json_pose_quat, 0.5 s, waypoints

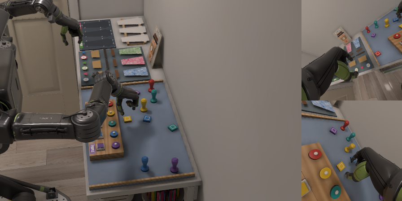R 529 43 877, 4 -9 -99, 88 48 -1, 27, tips 15 18 124, 15 76 126, 6 43 73, -10 40 63, -22 39 57. L 323 384 1029, 0 -1 -100, -99 -13 0, 26, tips 15 -18 125, 15 -76 126, 6 -43 74, -10 -40 66, -22 -39 59. Base. Camera 368 -1354 2046, 14 77 -62, 98 -17 1
{"right": {"position": [0.529, 0.043, 0.877], "rotation": [0.041, 0.510, 0.859, -0.029], "gripper": 0.027, "thumb": [0.015, 0.018, 0.124], "index": [0.015, 0.076, 0.126], "middle": [0.006, 0.043, 0.073], "ring": [-0.010, 0.040, 0.063], "little": [-0.022, 0.039, 0.057]}, "left": {"position": [0.323, 0.384, 1.029], "rotation": [0.003, 0.752, -0.659, 0.001], "gripper": 0.026, "thumb": [0.015, -0.018, 0.125], "index": [0.015, -0.076, 0.126], "middle": [0.006, -0.043, 0.074], "ring": [-0.010, -0.040, 0.066], "little": [-0.022, -0.039, 0.059]}, "base": [0.000, 0.000, 0.000]}

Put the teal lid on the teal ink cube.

{"right": {"position": [0.700, -0.023, 0.857], "rotation": [0.153, 0.527, 0.831, -0.095], "gripper": 0.026, "middle": [0.007, 0.044, 0.074], "ring": [-0.010, 0.040, 0.066], "little": [-0.021, 0.039, 0.059]}, "left": {"position": [0.324, 0.384, 1.029], "rotation": [0.002, 0.752, -0.659, 0.002], "thumb": [0.015, -0.018, 0.124], "index": [0.015, -0.075, 0.126], "ring": [-0.010, -0.040, 0.065]}}
